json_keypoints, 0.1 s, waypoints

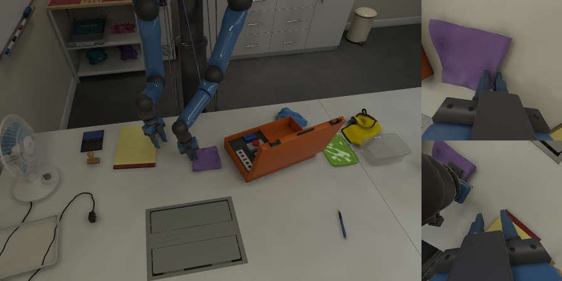R 487 -235 150, 18 19 -97, 71 -71 0, 39. L 490 -83 16, 0 24 -97, 1 -97 -24, 17. Base. Camera 1445 -150 1182, -67 11 -74, 17 99 0
{"right": {"points": [464.8, -257.1, 266.1, 465.7, -213.7, 150.3, 507.6, -255.7, 150.1]}, "left": {"points": [490.1, -111.2, 132.7, 490.1, -100.6, 11.7, 489.8, -65.0, 20.4]}, "base": [0.0, 0.0, 0.000]}

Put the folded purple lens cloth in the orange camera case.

{"right": {"points": [465.5, -256.6, 265.7, 466.2, -213.2, 150.0, 508.2, -255.2, 149.7]}, "left": {"points": [490.8, -109.3, 131.4, 490.5, -96.6, 11.1, 490.2, -66.8, 18.2]}, "base": [-0.1, 0.4, 0.000]}
